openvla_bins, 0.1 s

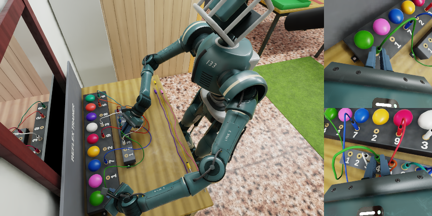R -207 134 996, -54 81 21, -67 -57 48, 12. L -226 366 796, -60 13 79, 58 -62 53, 12. Base. Camera 930, 2 -65 -76

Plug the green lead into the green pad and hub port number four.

128 130 131 128 128 128 0 128 129 129 128 128 128 0 128 128 128
